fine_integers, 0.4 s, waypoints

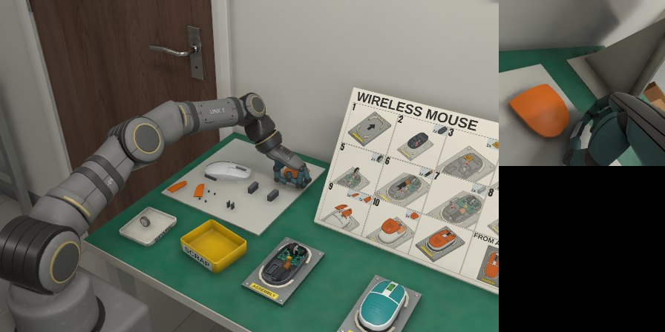R 643 -112 8, 0 0 -100, 11 -99 0, 12, tips 14 21 90, 15 55 92, 5 36 57. Base. Camera -257 -627 756, 68 48 -55, 56 -83 -2
64308,-11192,787,-31363,-1683,44,1220,1444,2109,9048,1465,5537,9183,495,3641,5732,0,0,0

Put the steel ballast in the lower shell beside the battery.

64255,-11225,3627,-31379,-1750,-10,0,1443,2335,8913,1545,4998,8978,495,3641,5493,-15,-7,-1
